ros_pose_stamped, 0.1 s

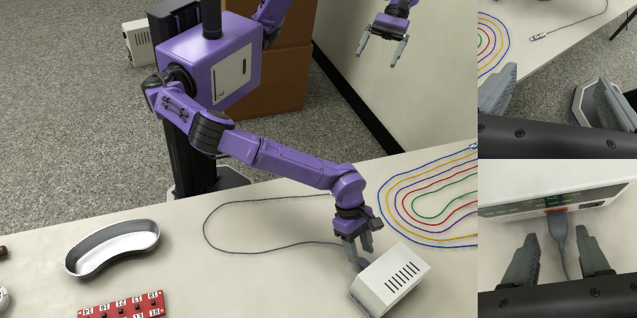R 740 -211 847, 49 -13 -86, -24 -97 1, 45. L 494 240 1111, 10 -75 -65, -99 -15 3, 94. Base. Camera 782 -755 1672, -44 53 -73, 77 64 0
right_pose: {position: {x: 0.7404, y: -0.2106, z: 0.8473}, orientation: {x: 0.957, y: -0.118, z: 0.261, w: 0.035}}
right_gripper: {position: 0.0449}
left_pose: {position: {x: 0.4942, y: 0.2404, z: 1.1108}, orientation: {x: 0.693, y: -0.588, z: 0.308, w: 0.280}}
left_gripper: {position: 0.0940}
base: {forward: 0.0000, left: 0.0000, turn_left: 0.000}

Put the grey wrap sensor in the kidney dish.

right_pose: {position: {x: 0.7150, y: -0.1899, z: 0.8685}, orientation: {x: 0.962, y: -0.061, z: 0.264, w: 0.018}}
left_pose: {position: {x: 0.4938, y: 0.2402, z: 1.1111}, orientation: {x: 0.693, y: -0.588, z: 0.309, w: 0.280}}
